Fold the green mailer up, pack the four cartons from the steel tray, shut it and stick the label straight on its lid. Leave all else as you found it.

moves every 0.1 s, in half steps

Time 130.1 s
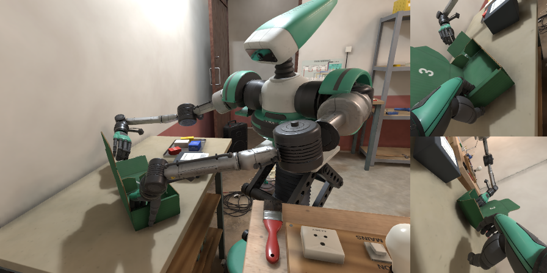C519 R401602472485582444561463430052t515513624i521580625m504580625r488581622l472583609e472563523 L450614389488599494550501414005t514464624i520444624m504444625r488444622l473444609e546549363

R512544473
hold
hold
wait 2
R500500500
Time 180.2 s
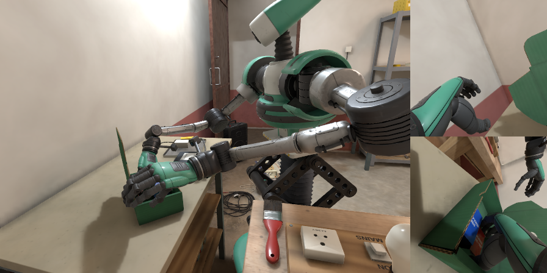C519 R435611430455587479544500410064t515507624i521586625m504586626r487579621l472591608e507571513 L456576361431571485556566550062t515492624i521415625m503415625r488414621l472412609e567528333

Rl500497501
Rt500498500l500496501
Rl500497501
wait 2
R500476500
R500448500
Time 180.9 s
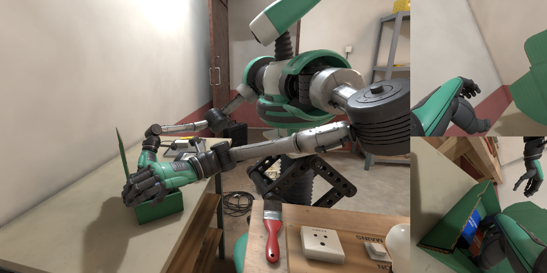C519 R435610430455587479544500410065t515506624i521586625m504586626r487579621l472588609e507570514 L456576361431571485556566550062t515492624i521415625m503415625r488414621l472412609e567528333

R501420502
R506412508
R521418534t500501500r500503500
R531436567t500498500i500504500m500504500r500511500l500502500
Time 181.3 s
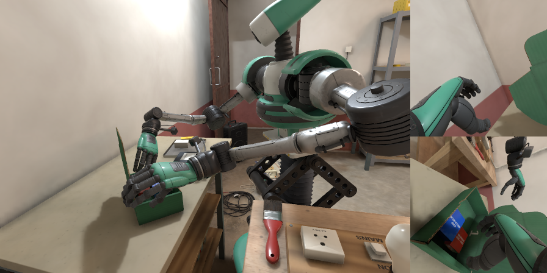C519 R437592435455587479544501410065t515506624i521586625m504586626r487581622l472588609e505568518 L456576360431571485556566550062t515492624i521415625m503415625r488414621l472412609e567528333

R515462595499500498500t500492500i500509500m500509500r500516500l500507498
R487480605498504497500t500487500i500514500m500514500r500515500l500511495
R467498608497520492500t500487499i500510500m500513499r500514500l500510495
R465504605494538489500i500505500
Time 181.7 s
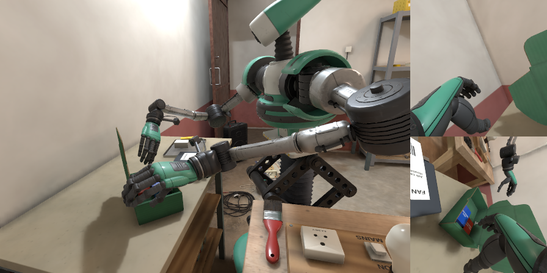C519 R434589455455587481536498407093t515492624i521600625m504601625r487601622l473597606e508569531 L456576361431571485556566550062t515492624i521415625m503415625r488414621l472412609e567528333

R481506607493548488500i500503500m500504500l499506497
R501506610492550486500
R519506611492550486500
R530508608492548486500
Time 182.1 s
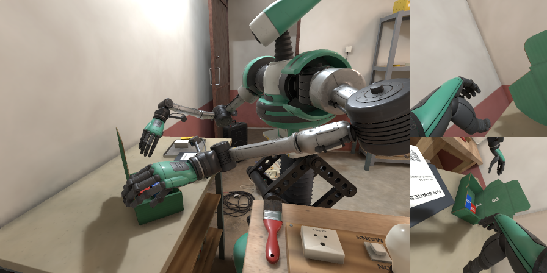C519 R435590478459591490501490401096t515490624i521603625m504604626r487603622l472600605e517572545 L456576361431571485556566550062t515492624i521415625m503415625r488414621l472412609e567528333

R533508606493548488500
R533510606495548486500
R533508606492550486500
R534508607492550486500
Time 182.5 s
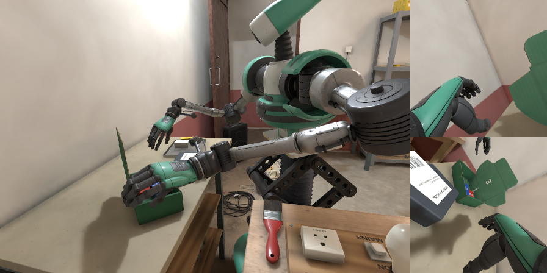C519 R442592499466594498467486407096t515490624i521603625m504604626r487603622l472600604e532574560 L456576361431571485556566550062t515492624i521415625m503415625r488414621l472412609e567528333

R534508607492548486500
R534510607493548485500
R534510607493548485500e571488537
R534508607493550485500e569492528
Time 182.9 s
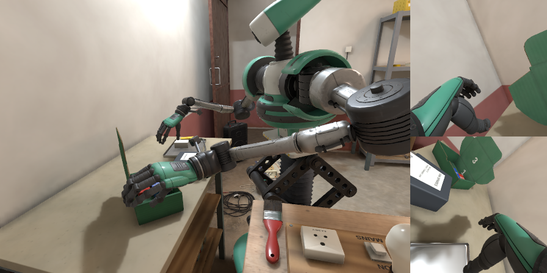C519 R449594521476597502436486424096t515490624i521603625m504604626r487603622l472600604e547571570 L456576361431571485556566550062t515492624i521415625m503415625r488414621l472412609e567528333

R534508607492550486500
R533510608493548485500
R533510608493548485500
R533510608493550485500
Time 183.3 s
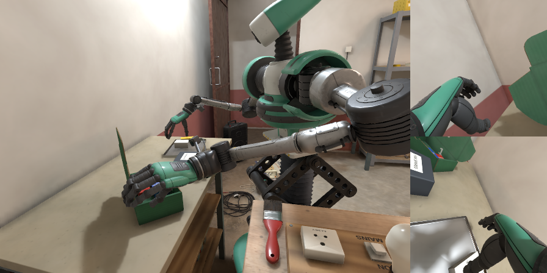C519 R456596543486599504413490451096t515490624i521603625m504604626r487603622l472600604e560570573 L456576361431571485556566550062t515492624i521415625m503415625r488414621l472412609e567528333

R534510610493550485500
R534510610493550485500
R534512610493548485500
R531512603493546488500
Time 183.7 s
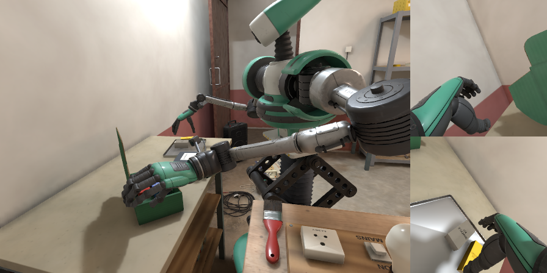C519 R463598565497600501401497483096t515490624i521603625m504604626r487603622l472600604e568571572 L456576361431571485556566550062t515492624i521415625m503415625r488414621l472412609e567528333

R521508567496530491500
R509504528
hold
hold
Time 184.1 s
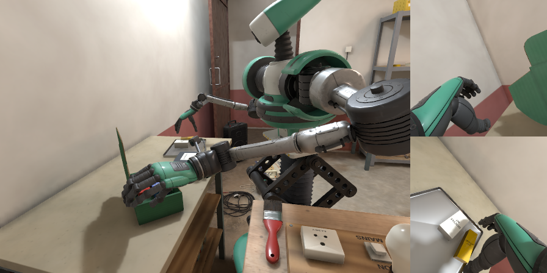C519 R465598571500600500400500492096t515490624i521603625m504604626r487603622l472600604e570571572 L456576361431571485556566550062t515492624i521415625m503415625r488414621l472412609e567528333

hold
R502518503500502500500
R502536506
R502552503
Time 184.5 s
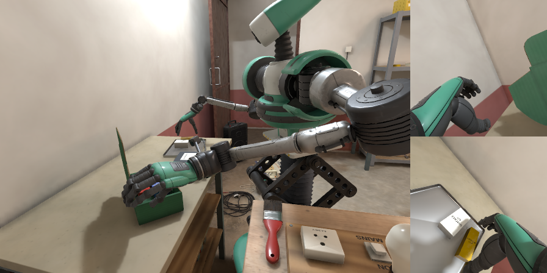C519 R465602572500600500400500493096t515490624i521603625m504604626r487603622l472600604e571572571 L456576361431571485556566550062t515492624i521415625m503415625r488414621l472412609e567528333

R500554500t500506501i500499500m500498500r500498500l500497502
R500544500t500508501i500496500m500496500r500496500l500495502
R500530500i500495500m500496500r500496500l500496502
Rt500505500i500495500m500496500r500495500
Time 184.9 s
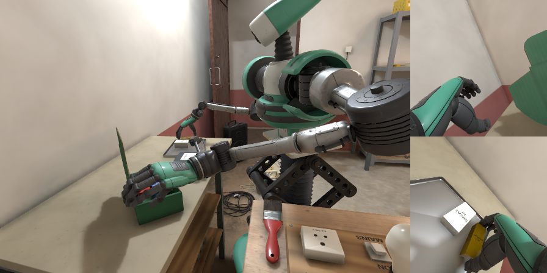C519 R465611572500600500400500493086t515498625i521598625m504600626r487599622l472596607e572574569 L456576361431571485556566550062t515492624i521415625m503415625r488414621l472412609e567528333

R500504500t500504500i500495500m500496500r500495500l500497502
Rt500504500i500495500m500495500r500495500
Rt500504500i500496500m500495500r500495500l500497501
Rt500499500i500501500m500495500r500495500l500496501
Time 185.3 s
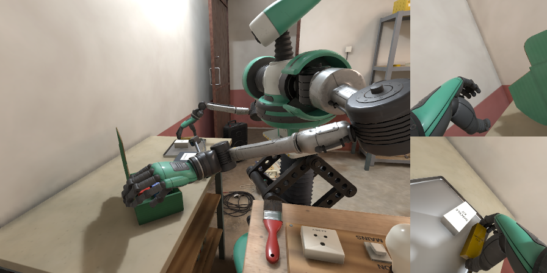C519 R465611572500600500400500493078t515501624i521594625m504594625r488593622l472592608e572574569 L456576361431571485556566550062t515492624i521415625m503415625r488414621l472412609e567528333

Rt500499500m500495500r500495500l500491501
Rt500502500i500498500m500501500l500498501
Rt500509501i500495501m500501500l500502500
Rt500514501i500493501m500499500
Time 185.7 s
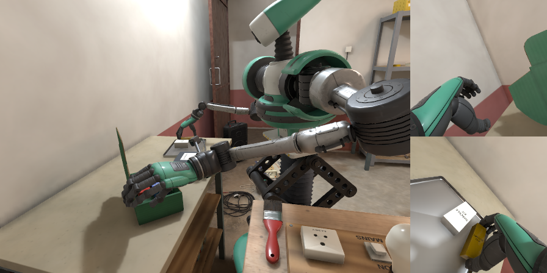C519 R465611572500600500400500493078t515501624i521593625m504594626r488589622l472589609e572574569 L456576361431571485556566550062t515492624i521415625m503415625r488414621l472412609e567528333

Rm500497500
Ri500493500m500496500
Rt501510500
hold
R500490500
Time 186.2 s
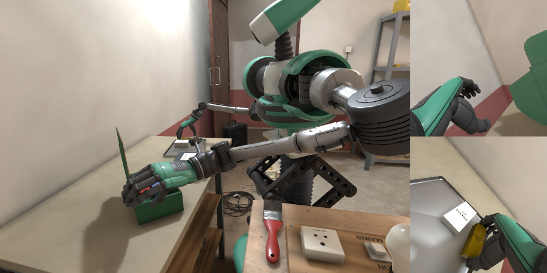C519 R465611572500600500400500493075t515503625i521593625m504594626r488589622l472590609e572574569 L456576361431571485556566550062t515492624i521415625m503415625r488414621l472412609e567528333

R500470500
R500440497
R497410490
R490404467
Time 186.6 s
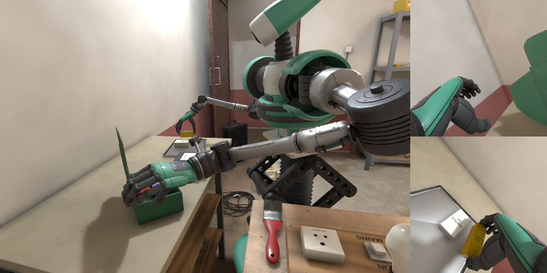C519 R464598570500600500400500493075t515503625i521593625m504594626r488589622l472590609e570572571 L456576361431571485556566550062t515492624i521415625m503415625r488414621l472412609e567528333

R480422437
R472452411502496499500
R465476396500494500500
R463490390500492500500
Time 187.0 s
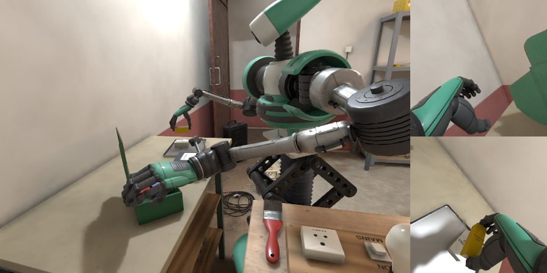C519 R459589552500600501400500491075t515503625i521593625m504594626r488589622l472590609e562568574 L456576361431571485556566550062t515492624i521415625m503415625r488414621l472412609e567528333

R463496390498492501500
R463496390498492501500 L497498490
R465496388498492501500e428510475 L493498475
R465496388500492500500e424518463 L490500460
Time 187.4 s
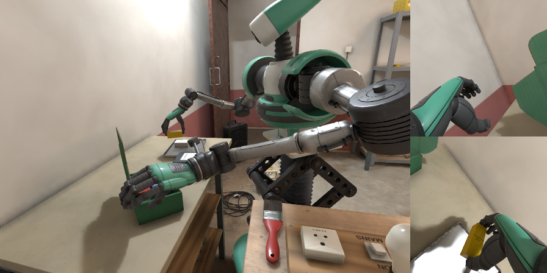C519 R452589530500600501401500485075t515503625i521593625m504594626r488589622l472590609e548568573 L455576358431571485556566550062t515492624i521415625m503415625r488414621l472412609e568528333

R464496387498492501500 L489500456
R462496388497492500500 L489500456
R463494390498492501500 L487498457
R465494388500492500500 L488498459
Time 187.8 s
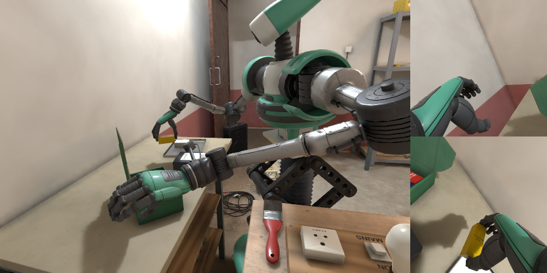C519 R444588508500600501402501480075t515503625i521593625m504594626r488589622l472590609e532572562 L453576349431571485556566550062t515492624i521415625m503415625r488414621l472412609e571527333

R465496388500492500500 L488498459
R465496388498492501500 L490500457
R465496391498492501500 L489500456
R466496390498492501500 L492500466
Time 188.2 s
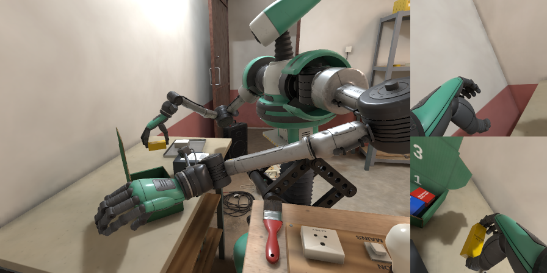C519 R437587485501600501403501474075t515503625i521593625m504594626r488589622l472590609e519574546 L451576340431571485556566550062t515492624i521415625m503415625r488414621l472412609e572527333

R465494388498492501500 L495498484
R472496388498492501500
R484498387498492501500 L500498500
R502502388500492503500
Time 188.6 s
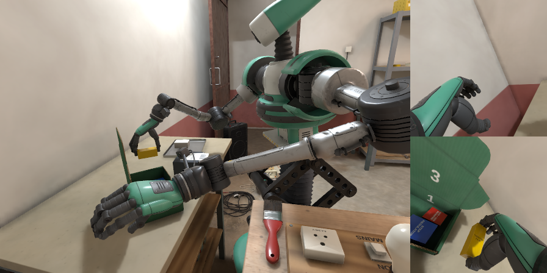C519 R433587462501600500405501469075t515503625i521593625m504594626r488589622l472590609e510572529 L450576339431571485556566550062t515492624i521415625m503415625r488414621l472412609e572527333

R519506387500492503500
R535508390500492500500e482488451
R543508392500492500500e483484455
R545508395500492500500
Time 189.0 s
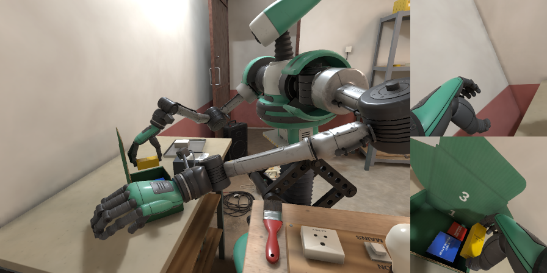C519 R440588440500600501407501463075t515503625i521593625m504594626r488589622l472590609e506569518 L450576339431571485556566550062t515492624i521415625m503415625r488414621l472412609e572527333

R547510394498492501500
R546508392498492501500
R546508392498492501500e503490432
R546508392499492498500e491472439
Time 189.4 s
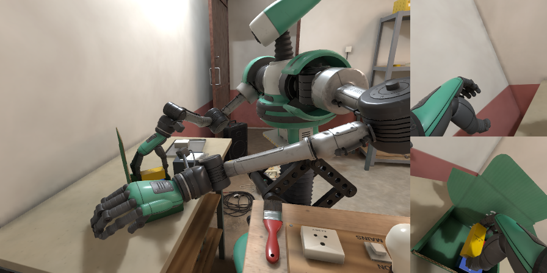C519 R449590418500600501409500458075t515503625i521593625m504594626r488589622l472590609e506568504 L450576339431571485556566550062t515492624i521415625m503415625r488414621l472412609e572527333

R545508395e481454446
R535506418e483456458
R520502457498500501500e491474479
Re498494497
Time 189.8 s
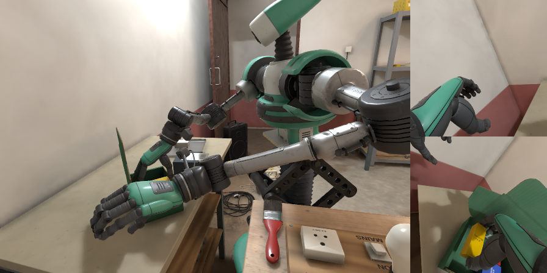C519 R455592405500600501410501457075t515503625i521593625m504594626r488589622l472590609e504561495 L450576339431571485556566550062t515492624i521415625m503415625r488414621l472412609e572527333

R500498503
hold
hold
hold
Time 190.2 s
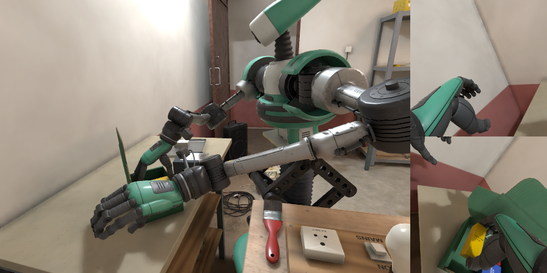C519 R455592405500600500410500457075t515503625i521593625m504594626r488589622l472590609e504561496 L450576339431571485556566550062t515492624i521415625m503415625r488414621l472412609e572527333

R498516501e496496505
R494534502500502500500e492492509
R494556502e490490513
R498566501e491492512
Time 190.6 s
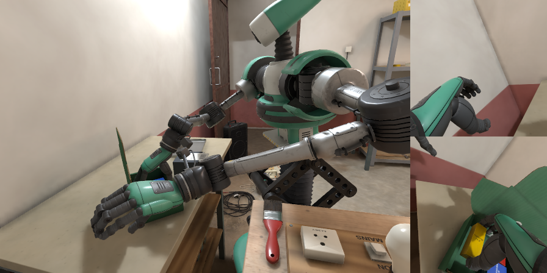C519 R454600405500600500409501458075t515503625i521593625m504594626r488589622l472590609e502559497 L450576339431571485556566550062t515492624i521415625m503415625r488414621l472412609e572527333

R501566502e493492510
R500556500e494492505
R500542500e497494502
R498526501t500507500i499494501m500497500e497496502
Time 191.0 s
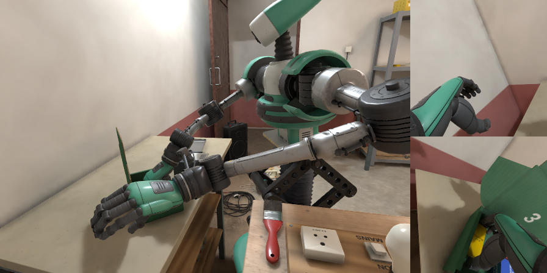C519 R454610405500600500409501458075t515503625i521593625m504594626r488589622l472590609e501558498 L450576339431571485556566550062t515492624i521415625m503415625r488414621l472412609e572527333

R500510500t500502500i500498500m500499500e498496501
Rt500499500i500501500m500501500r500501500
Rt500499500i500502500m500502500r500502500l500502500
Rt500499500i500502500m500502500r500503500l500502499
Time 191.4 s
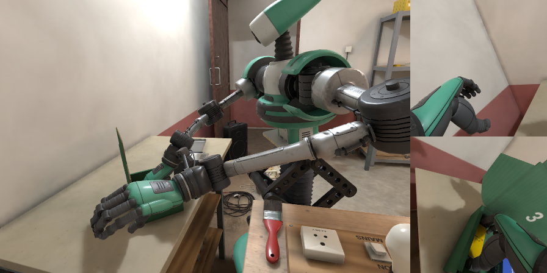C519 R454611405500600500409500458079t515501624i521595625m504596626r487590622l472591609e501558498 L450576339431571485556566550062t515492624i521415625m503415625r488414621l472412609e572527333

Rt500498500i500502500m500503500r500503500l500503499
Rm500502500
Rt500498500m500500499r500504500l499505498
Rt500498500m500499500r500504500l500505498
hold
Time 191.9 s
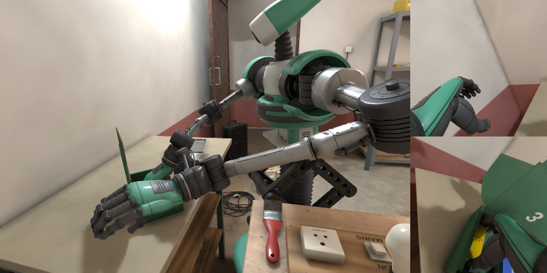C519 R454611405500600500409500458083t515499624i521597625m504597625r487594622l472593608e501558498 L450576339431571485556566550062t515492624i521415625m503415625r488414621l472412609e572527333

Rr500502500
hold
hold
R500474500e486476505
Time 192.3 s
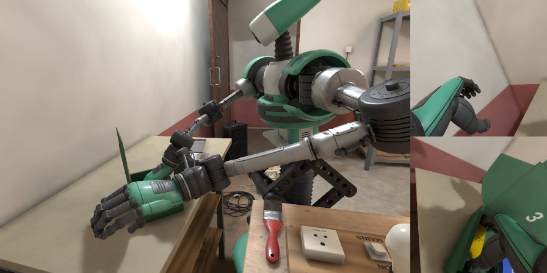C519 R454611405500600500409500458084t515498624i521597625m504597625r487597622l472597606e501558498 L450576339431571485556566550062t515492624i521415625m503415625r488414621l472412609e572527333

R500448500e474450509
R501420502e469436512
R503412508500500500500e477446515
R496416534e479462539
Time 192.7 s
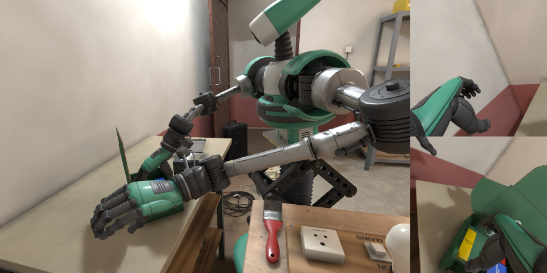C519 R455596406500600500409500458084t515498624i521597625m504596626r487597622l472597606e496547500 L450576339431571485556566550062t515492624i521415625m503415625r488414621l472412609e572527333

R483430566t500497500i500502500m500503500r500503500l500502499e481474565
R468458593t500493500i500506500m500507500r500507500l500505497e486486584
R457482601i500506500e494494588
R452498605503504500500e499498581
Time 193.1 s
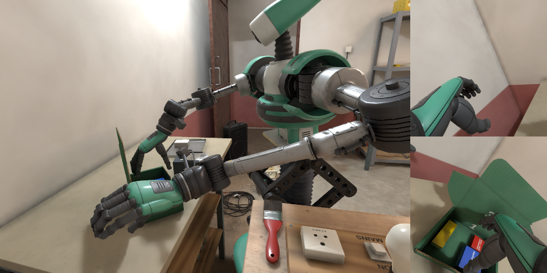C519 R448588424500600500409500458096t515491624i521603625m504603626r487603622l473599605e493544515 L450576339431571485556566550062t515492624i521415625m503415625r488414621l472412609e572527333

R452502602504510499500l499504498e503496573
R452500602506514501500
R452500602506514501500
R451502603508514501500
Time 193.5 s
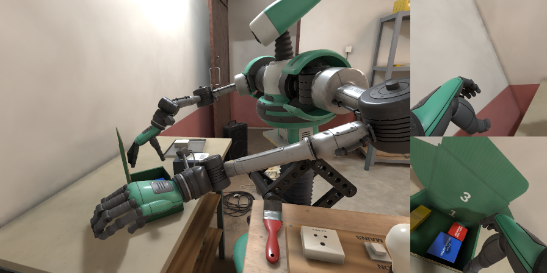C519 R438589445499600504406501466096t515491624i521603625m504603626r487604622l472602604e494543529 L450576339431571485556566550062t515492624i521415625m503415625r488414621l472412609e572527333

R453502604507514500500
R465504605507514500500e515490559
R480506609506514501500e521490567
R501506610507514502500e527492575
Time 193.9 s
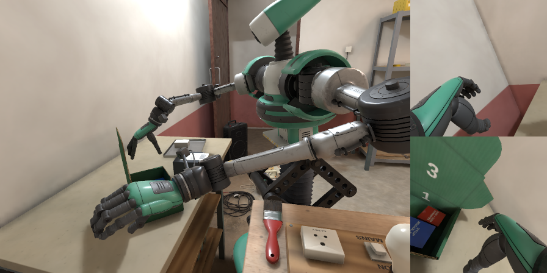C519 R431590466500600508403502476096t515491624i521603625m504603626r487604622l472602604e497542542 L450576339431571485556566550062t515492624i521415625m503415625r488414621l472412609e572527333

R520506608507514502500e535496579
R533510608507514500500e542496578
R534510607507514500500e547492575
R536510606507514500500
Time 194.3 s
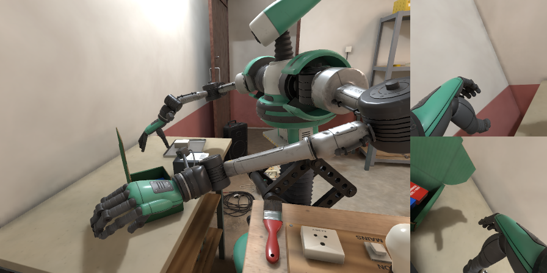C519 R437592488500599513401501485096t515491624i521603625m504603626r487604622l472602604e505541558 L450576339431571485556566550062t515492624i521415625m503415625r488414621l472412609e572527333

R536510606507514500500
R536510606507514500500
R534510607507514500500
R534510607507514500500
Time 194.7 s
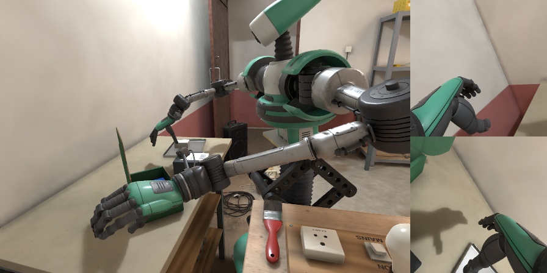C519 R444594510501599517400502495096t515491624i521603625m504603626r487604622l472602604e517539571 L450576339431571485556566550062t515492624i521415625m503415625r488414621l472412609e572527333

R534508607507514500500
R537510608507514500500
R536510606507514502500
R536510606506514501500
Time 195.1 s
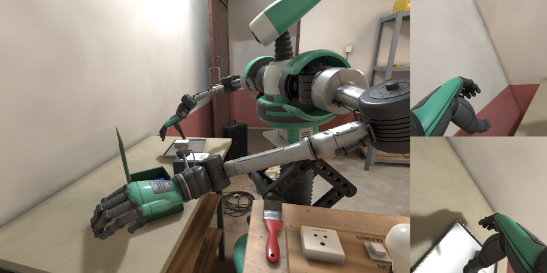C519 R451596529502598521400501504096t515491624i521603625m504603626r487604622l472602604e532534581 L450576339431571485556566550062t515492624i521415625m503415625r488414621l472412609e572527333

R534510607507514500500
R534510607507514500500
R534508600507512500500
R523504566
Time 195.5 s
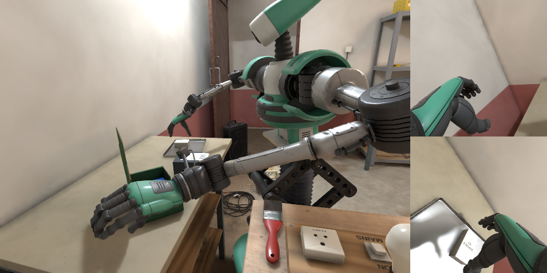C519 R458598552504597525401500514096t515491624i521603625m504603626r487604622l472602604e545528587 L450576339431571485556566550062t515492624i521415625m503415625r488414621l472412609e572527333

R508502527503504500500
hold
R499500498
hold
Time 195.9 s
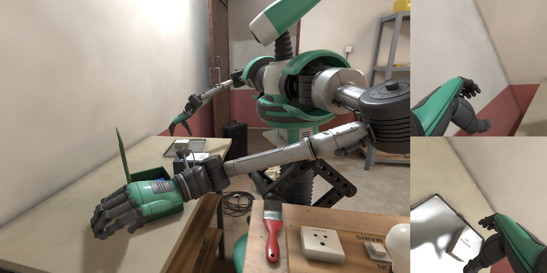C519 R458598554504596526401500515096t515491624i521603625m504603626r487604622l472602604e547527587 L450576339431571485556566550062t515492624i521415625m503415625r488414621l472412609e572527333

R500508500
R498524501
R498542501499502498500
R500554500
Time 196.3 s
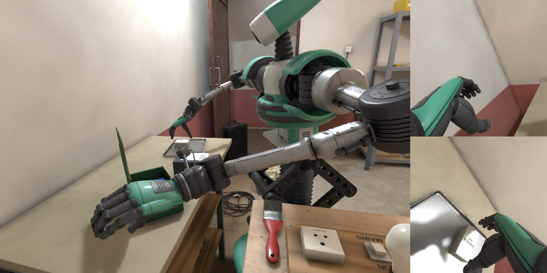C519 R458604554505597526401501516096t515491624i521603625m504603626r487604622l472602604e546528587 L450576339431571485556566550062t515492624i521415625m503415625r488414621l472412609e572527333

R500552500t500506501i500496501m500496500r500496500l500496502
R500538500
R500520500t500505500i500496500m500496500r500496500l500496502
Rt500503500i500497500m500496500r500496500l500495502
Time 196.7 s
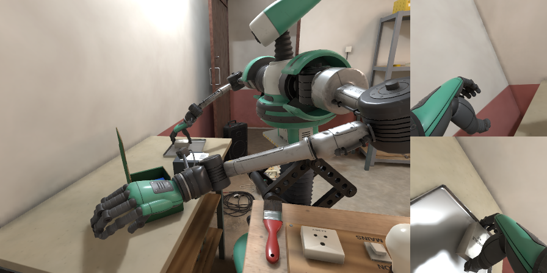C519 R458610554505597525401501516087t515497625i521598626m504599625r487599622l472596607e544531586 L450576339431571485556566550062t515492624i521415625m503415625r488414621l472412609e572527333

Rt500503500i500497500m500495500r500496500l500495502
R500500500t500504500i500497500r500496500l500495502
Rm500495500r500496500l500494501
Rt500503500i500498500m500495500r500496500
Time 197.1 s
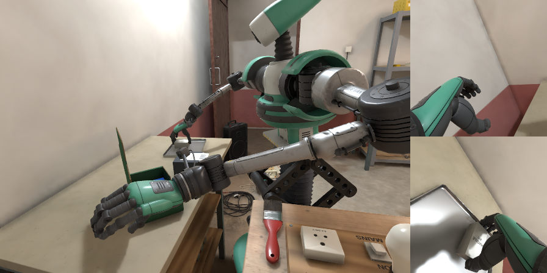C519 R458611554505597525401501516079t515500625i521595626m504594625r487594622l473587610e544531586 L450576339431571485556566550062t515492624i521415625m503415625r488414621l472412609e572527333

Rt500498500i500497500m500495500r500496500l500496500
Rm500501500r500496500l500496500
Rr500495500
Ri500497500m500502500r500495500l500496500
Rr500501500l500497500
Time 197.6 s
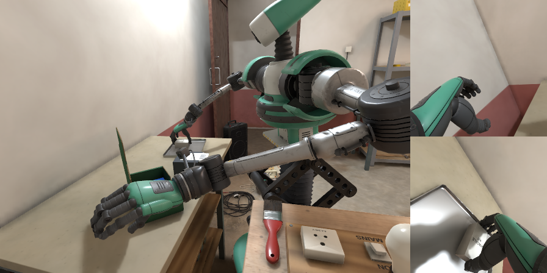C519 R458611554505597525401501516080t515497624i521591626m504594626r487589622l473581610e544531586 L450576339431571485556566550062t515492624i521415625m503415625r488414621l472412609e572527333

Rt499500500l500497500
Rt500501500i500502500r501500500l500502500
R500496500t500506501i500499500m500499500r500499500l500511499
R500480500t500511501i500497500m500497500
R499456498t500512501i500495500
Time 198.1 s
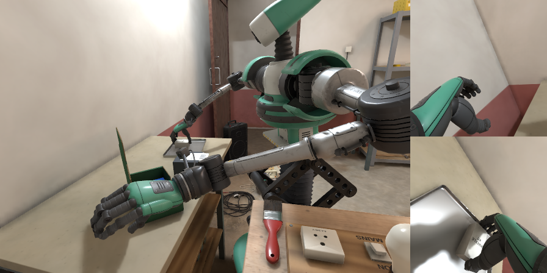C519 R458609554505597525401501516078t515500625i521591626m504593626r487590622l473589609e544530586 L450576339431571485556566550062t515492624i521415625m503415625r488414621l472412609e572527333

R498424491r500498500l500501500
R495400481i500493500m500497499l500499501
R485408451500496500500t500510500
R475434421500490500500i499493500m500497500r501498500e455510487
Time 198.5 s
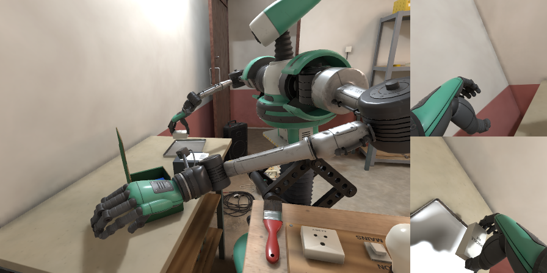C519 R457595551504597525401500516076t515501625i521591625m504592625r487590622l473590609e545528587 L450576339431571485556566550062t515492624i521415625m503415625r488414621l472412609e572527333

R467466394500486500500e428522475
R464484387500486500500e415524464
R464494384500484500500e413530456
R462494385500484500500e415530449
